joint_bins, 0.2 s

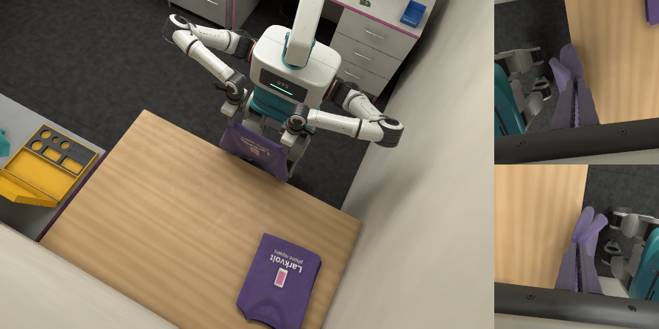R joints 132 38 -106 125 -59 81 -10, 327 -126 1099, 3 0 -100, -100 0 -3, 5. L joints 130 38 -105 125 -60 82 -10, 327 126 1098, 3 0 -100, 100 0 3, 6. Torso joints 402. Base. Camera 1054 213 2456, -39 -13 -91, -47 88 8

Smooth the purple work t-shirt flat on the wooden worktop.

129 128 128 129 128 128 129 0 129 128 128 129 128 128 129 13 128 148 128 128
